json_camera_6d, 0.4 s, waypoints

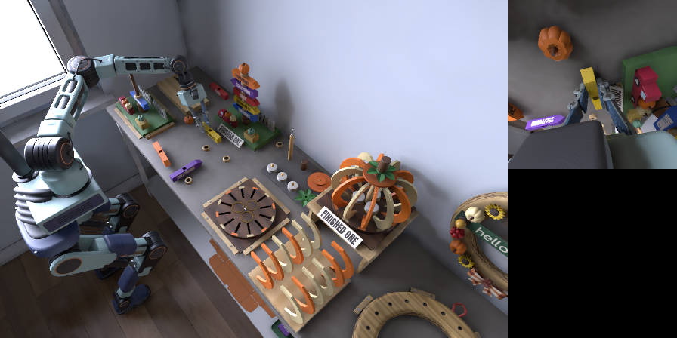R -210 -186 1465, 30 81 51, 74 -53 41, 21. Base. Camera 1053, -1 -62 -78
{"arm": {"position": [-0.210, -0.186, 1.465], "rotation": [-0.600, -0.256, 0.758, 0.742, -0.532, 0.408], "gripper": 0.021}, "base": [0.000, 0.000, 0.000]}

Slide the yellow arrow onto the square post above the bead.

{"arm": {"position": [-0.221, -0.279, 1.389], "rotation": [-0.463, -0.630, 0.624, 0.862, -0.485, 0.149], "gripper": 0.010}, "base": [0.000, 0.000, 0.000]}
